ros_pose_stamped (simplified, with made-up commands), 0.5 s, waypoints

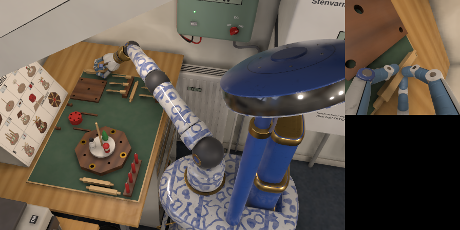R 658 -501 833, 75 0 -66, 33 -87 38, 9, tips 0 -15 146, 6 3 142, -12 9 145. Base. Camera 52 721 2062, 12 -63 -77, -98 -19 0
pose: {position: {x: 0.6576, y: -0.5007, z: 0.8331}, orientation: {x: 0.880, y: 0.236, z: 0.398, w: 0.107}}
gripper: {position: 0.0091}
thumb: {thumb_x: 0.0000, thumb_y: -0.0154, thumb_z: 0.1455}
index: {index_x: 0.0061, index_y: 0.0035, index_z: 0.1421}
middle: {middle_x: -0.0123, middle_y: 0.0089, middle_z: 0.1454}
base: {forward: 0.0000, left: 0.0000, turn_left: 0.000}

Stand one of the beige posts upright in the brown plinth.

pose: {position: {x: 0.6527, y: -0.4980, z: 0.8590}, orientation: {x: 0.880, y: 0.236, z: 0.397, w: 0.107}}
gripper: {position: 0.0000}
thumb: {thumb_x: 0.0000, thumb_y: -0.0064, thumb_z: 0.1416}
index: {index_x: 0.0052, index_y: 0.0027, index_z: 0.1417}
middle: {middle_x: -0.0054, middle_y: -0.0023, middle_z: 0.1404}
base: {forward: 0.0002, left: -0.0002, turn_left: 0.000}
